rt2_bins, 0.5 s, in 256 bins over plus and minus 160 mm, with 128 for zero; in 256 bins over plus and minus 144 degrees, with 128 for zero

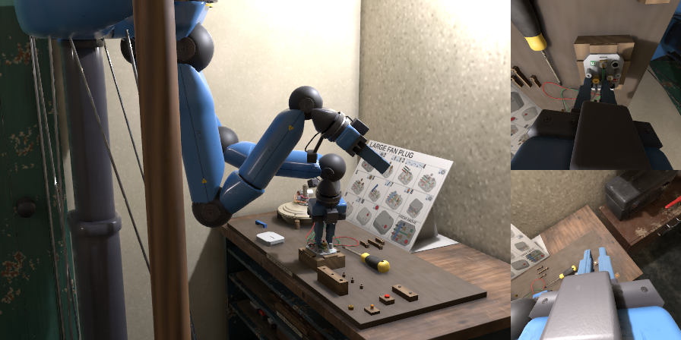R 463 -405 348, 69 -33 -64, -43 -90 0, 14. L 473 -141 85, 5 25 -97, -98 22 0, 21. Base. Camera -318 -1448 638, 40 89 -23, 91 -41 -2

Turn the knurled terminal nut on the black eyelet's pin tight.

0 128 128 128 128 128 128 216 123 127 128 128 128 181 215 128 128 128
